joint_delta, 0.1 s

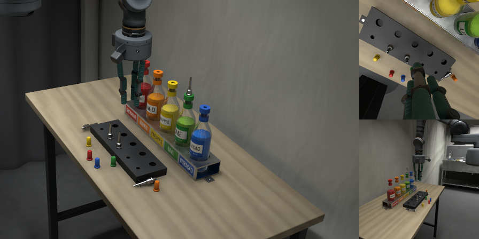R joints 11 -6 48 126 -4 6 -80, 510 -63 193, 1 0 -100, 97 -25 1, 27. Torso joints 933. Camera -137 -1221 883, 51 71 -49, 84 -54 9

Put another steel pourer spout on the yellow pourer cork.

R495494590514587381514500
